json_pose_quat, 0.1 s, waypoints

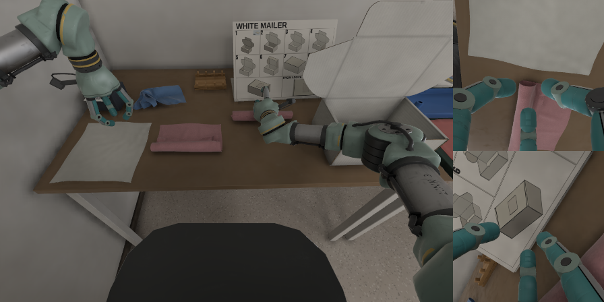R 765 -141 54, 97 0 -26, -26 0 -97, 34, tips 0 -41 145, 12 12 155, -15 8 155. L 548 320 159, 0 0 -100, 76 65 0, 31, tips 0 24 146, 20 -12 147, -20 -12 147. Base. Head 0 50. Camera 104 1 537, 64 0 -77, 0 -100 0
{"right": {"position": [0.765, -0.141, 0.054], "rotation": [0.431, -0.562, 0.561, -0.428], "gripper": 0.034, "thumb": [0.000, -0.041, 0.145], "index": [0.012, 0.012, 0.155], "middle": [-0.015, 0.008, 0.155]}, "left": {"position": [0.548, 0.320, 0.159], "rotation": [0.000, 0.421, 0.907, 0.002], "gripper": 0.031, "thumb": [0.000, 0.024, 0.146], "index": [0.020, -0.012, 0.147], "middle": [-0.020, -0.012, 0.147]}, "base": [0.000, 0.000, 0.000], "head": [0.001, 0.873]}

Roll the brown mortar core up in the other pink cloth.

{"right": {"position": [0.751, -0.130, 0.073], "rotation": [0.432, -0.561, 0.561, -0.429], "gripper": 0.035, "middle": [-0.016, 0.009, 0.155]}, "left": {"rotation": [0.002, 0.421, 0.907, 0.000], "thumb": [0.000, 0.023, 0.146]}, "head": [0.004, 0.872]}
